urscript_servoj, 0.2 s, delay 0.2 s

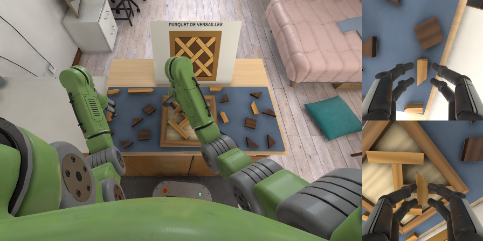R joints -32 22 10 83 117 151 94, 487 51 73, 0 0 -100, 58 82 0, 19, tips 18 -18 146, 18 18 146, -18 18 146, -18 -18 146. L joints 29 -8 43 77 122 145 19, 428 394 53, 0 0 -100, -27 96 0, 35, tips 18 26 147, 18 -25 147, -18 -25 147, -18 25 147. Torso joints 747. Base. Head 5 64. Camera 95 8 752, 43 4 -90, 9 -100 0
servoj([-0.5509, 0.3819, 0.1697, 1.4434, 2.0345, 2.6440, 1.6357]) # right
rq_move(216) # right
set_thumb([0.018, -0.018, 0.146]) # right
set_index([0.018, 0.018, 0.146]) # right
set_middle([-0.018, 0.018, 0.146]) # right
set_ring([-0.018, -0.018, 0.146]) # right
servoj([0.5145, -0.1472, 0.7440, 1.3470, 2.1370, 2.5281, 0.3246]) # left
rq_move(184) # left
set_thumb([0.018, 0.026, 0.147]) # left
set_index([0.018, -0.025, 0.147]) # left
set_middle([-0.018, -0.025, 0.147]) # left
set_ring([-0.018, 0.025, 0.147]) # left
set_torso([0.747])
set_base([0.000, 0.000, 0.0000])
set_head([0.0951, 1.1223])

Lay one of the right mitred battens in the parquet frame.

servoj([-0.6275, 0.4088, 0.1210, 1.4410, 2.0847, 2.5973, 1.8203]) # right
rq_move(245) # right
set_thumb([0.018, -0.009, 0.142]) # right
set_index([0.018, 0.004, 0.141]) # right
set_middle([-0.018, 0.006, 0.141]) # right
set_ring([-0.018, -0.005, 0.141]) # right
servoj([0.5134, -0.1476, 0.7443, 1.3476, 2.1368, 2.5286, 0.3254]) # left
rq_move(185) # left
set_index([0.018, -0.026, 0.147]) # left
set_ring([-0.018, 0.025, 0.146]) # left
set_base([0.000, 0.000, 0.0001])
